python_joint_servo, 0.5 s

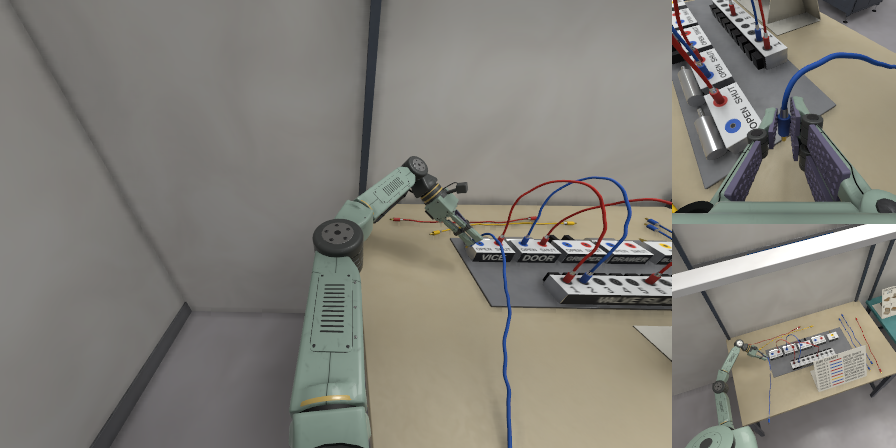R joints -7 94 86 46 34 88 81, 773 -362 117, -46 -69 -56, -83 55 0, 14. Torso joints 618. Base. Camera 244 3 516, 82 2 -57, 3 -100 0
arm.servo_j([-0.118, 1.649, 1.498, 0.805, 0.602, 1.544, 1.422])
arm.gripper.move(0.014)
torso.move(0.618)
base.move(0.000, 0.000, 0.000)

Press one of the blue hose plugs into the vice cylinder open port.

arm.servo_j([-0.142, 1.500, 1.389, 0.844, 0.516, 1.195, 1.359])
arm.gripper.move(0.000)
